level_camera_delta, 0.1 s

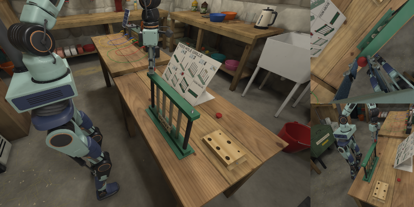R -20 330 658, 0 100 0, -10 0 -100, 34. Base. Camera 621, -1 65 76, 100 1 0

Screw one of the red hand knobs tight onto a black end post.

R500501501500499500514 B500500500
